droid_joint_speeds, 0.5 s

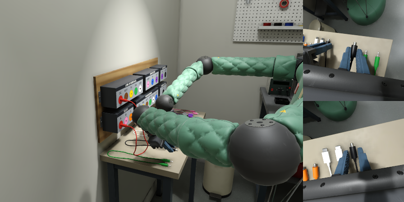R joints 89 12 -104 93 -70 80 -104, 649 157 796, -38 -1 -93, -1 100 0, 22. L joints 88 62 -100 107 -56 80 -150, 648 298 844, -42 -45 -78, 0 87 -50, 14. Torso joints 588. Base. Camera 424 1116 1321, 34 -89 -30, -93 -36 1

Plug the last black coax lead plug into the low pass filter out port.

[0.04, 0.01, 0.01, 0.04, -0.01, 0.01, 0.04, 1.00, 0.01, 0.03, 0.01, 0.04, -0.02, -0.04, 0.03, 1.00, 0.001, 0.000, 0.000, 0.000]
